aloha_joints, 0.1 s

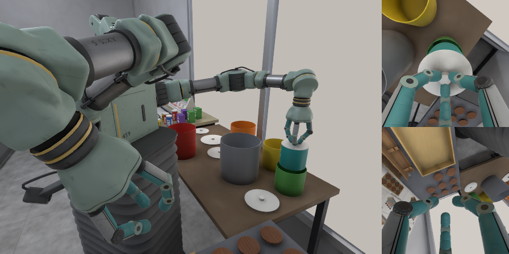R joints 121 -16 99 109 19 140 -57, 428 -309 365, 17 47 -87, -14 88 45, 28, tips 0 -22 146, 19 11 147, -19 11 147. L joints 99 42 -97 62 -120 111 8, 605 376 232, 0 0 -100, 91 41 0, 14, tips 0 15 145, 14 -8 146, -12 -7 146. Torso joints 354. Base. Camera 612 -497 589, -46 82 -34, 88 48 -3
[1.728, 0.740, -1.701, 1.090, -2.091, 1.945, 0.132, 0.10, 0.000, 0.015, 0.145, 0.014, -0.008, 0.146, -0.012, -0.007, 0.146, 2.120, -0.274, 1.731, 1.908, 0.328, 2.437, -0.997, 0.20, 0.000, -0.022, 0.146, 0.019, 0.011, 0.147, -0.019, 0.011, 0.147, 0.354, 0.000, 0.000, 0.000]

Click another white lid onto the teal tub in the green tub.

[1.686, 0.744, -1.686, 1.094, -2.085, 1.907, 0.151, 0.12, 0.000, -0.010, 0.131, -0.017, 0.010, 0.122, 0.019, 0.010, 0.121, 2.120, -0.274, 1.731, 1.909, 0.328, 2.437, -0.997, 0.20, 0.000, -0.022, 0.146, 0.019, 0.011, 0.147, -0.019, 0.011, 0.147, 0.354, 0.000, 0.000, 0.000]
